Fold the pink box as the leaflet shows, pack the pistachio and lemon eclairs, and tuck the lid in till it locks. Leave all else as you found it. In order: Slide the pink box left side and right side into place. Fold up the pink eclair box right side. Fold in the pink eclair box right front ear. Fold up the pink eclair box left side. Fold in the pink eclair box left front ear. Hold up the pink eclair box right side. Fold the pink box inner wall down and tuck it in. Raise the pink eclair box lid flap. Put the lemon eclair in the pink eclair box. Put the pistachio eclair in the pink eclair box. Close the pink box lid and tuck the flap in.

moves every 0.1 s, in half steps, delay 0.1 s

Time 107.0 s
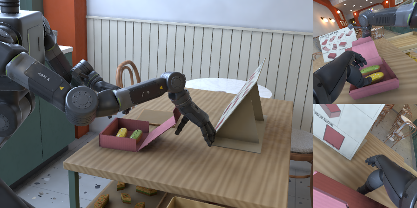C519 R538630558492598519597513478096t515487623i521606624m504606625r487606621l473601604e448592519 L463620583534583455410542509043t515482624i521425626m504424625r487423622l473422610e405626674

L388522531494486456500e349520549
L422514519496490469500e394508529
Le450500514
hold
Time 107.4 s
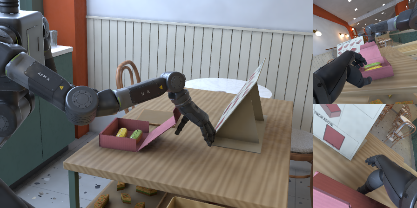C519 R538629557492598519597512478096t515487623i521606624m504606625r487606621l473601604e448591519 L449622587554571456421561501043t515482624i521425626m504424625r487423622l473422610e384629681

L503502499
hold
hold
hold
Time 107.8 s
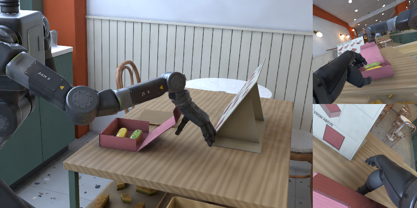C519 R538630557492598519597512478096t515487623i521606624m504606625r487606621l473601604e448591519 L449622587554572456421561501043t515482624i521425626m504424625r487423622l473422610e384629681

R496496498 L496498500
hold
hold
hold
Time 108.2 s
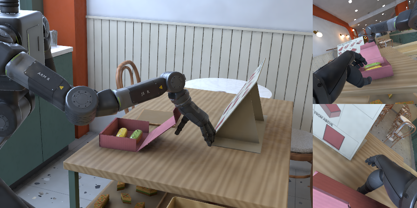C519 R538630557492598519597512478096t515487623i521606624m504606625r487606621l473601604e448592518 L449622587554572456421561501043t515482624i521425626m504424625r487423622l473422610e384629681

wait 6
R494494506 L500522491t500495500i500505500m500505500r501505500l500503500
R493492510 L503546481t500490500i500511500m500510500r501511500l500508500
R491490513 L503560477t500488500i500513500m500512500r500513500l500510500
R491490513 L505556478t500489500i500506500m500511500r500508500l500511500
